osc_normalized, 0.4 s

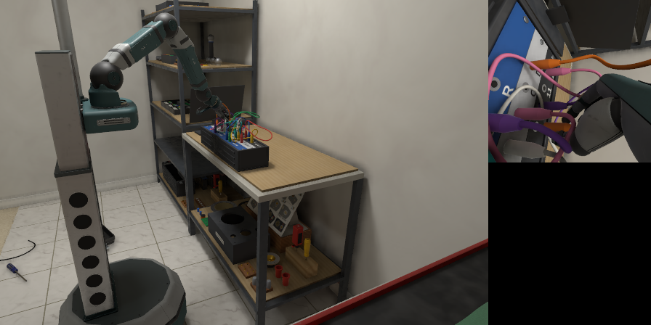R 656 243 939, 54 -24 -80, 51 86 8, 7, tips 16 29 124, 16 59 124, 6 44 75. Base. Camera -4 -1337 1339, 40 85 -35, 90 -43 0

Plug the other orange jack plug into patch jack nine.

[-0.030, -0.028, 0.137, -0.001, 0.048, -0.024, 1.00, -0.016, 0.082, -0.026, 0.020, -0.140, -0.027, 0.005, 0.005, -0.018, 0.001, 0.000, 0.003]
